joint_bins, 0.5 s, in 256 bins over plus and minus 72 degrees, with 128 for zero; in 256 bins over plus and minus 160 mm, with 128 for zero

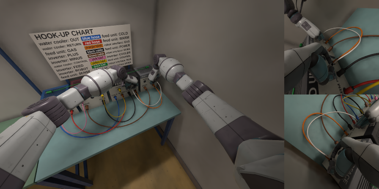R joints 73 22 -44 43 56 -79 -105, 917 -322 124, 40 -41 -82, -21 83 -52, 2, tips 25 42 133, 28 72 136, 9 56 79. L joints 77 16 -75 63 71 -52 -38, 853 -67 125, 27 15 -95, -25 96 8, 3, tips 26 -41 133, 28 -72 135, 8 -56 78. Torso joints 552. Base. Camera 129 -17 736, 70 -15 -69, -21 -98 0

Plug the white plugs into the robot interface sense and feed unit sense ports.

128 128 128 128 128 128 128 1 128 128 128 128 128 128 128 128 128 128 128 128 128 128 128 128 1 129 120 122 130 135 123 128 128 128 128 128 128 128
